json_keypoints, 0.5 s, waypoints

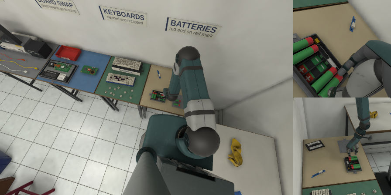R 429 134 58, -12 1 -99, 96 24 -11, 16, tips 15 25 124, 15 69 125, 7 43 74. Camera -5 187 1040, 36 9 -93, 25 -97 0
{"arm": {"points": [443.5, 132.4, 177.6, 412.3, 129.3, 60.4, 446.6, 137.8, 56.5], "thumb": [15.2, 25.3, 124.1], "index": [15.2, 68.6, 125.5], "middle": [6.6, 43.1, 73.7]}}

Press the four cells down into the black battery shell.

{"arm": {"points": [432.9, 106.6, 177.0, 412.0, 127.8, 59.4, 446.8, 128.8, 58.5], "thumb": [15.4, 24.9, 124.1], "index": [15.6, 68.4, 125.4], "middle": [6.5, 43.2, 73.9]}}
